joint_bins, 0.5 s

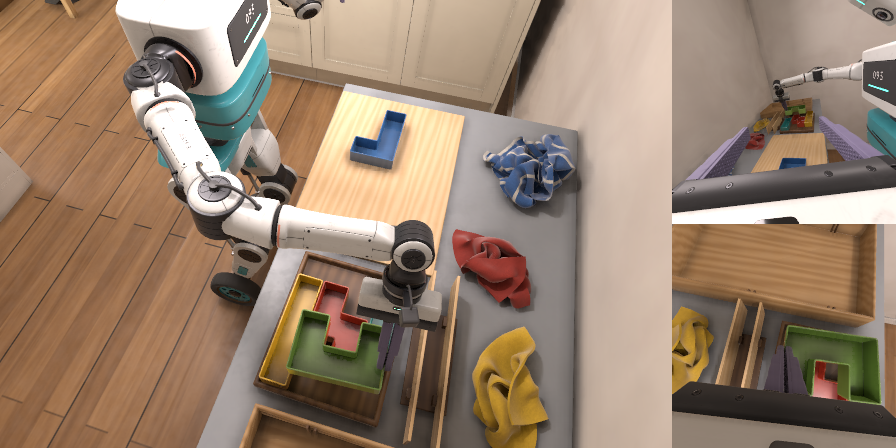R joints 93 49 -96 55 -112 90 95, 574 -560 119, 1 -43 -90, -100 -3 0, 3. L joints 13 38 27 123 -60 84 -37, 371 192 333, 25 -96 -10, -97 -24 -7, 128. Torso joints 377. Base. Camera 539 -785 935, -13 50 -85, 97 25 0

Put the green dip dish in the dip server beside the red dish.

117 113 128 82 129 114 116 1 128 128 128 128 128 128 128 255 128 128 128 128
